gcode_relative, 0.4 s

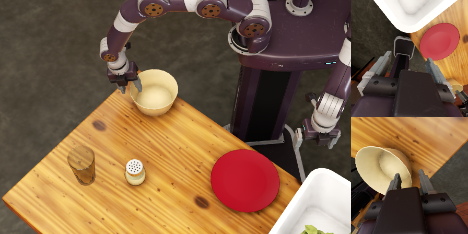R 45 -574 72, 4 25 -97, -13 -96 -26, 50. L 412 -43 240, 0 0 -100, 0 -100 0, 94. Camera 1206 -559 1777, -52 6 -85, 10 100 1

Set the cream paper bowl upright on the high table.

T1 G91 G1 X0.6 Y2.1 Z-9.8
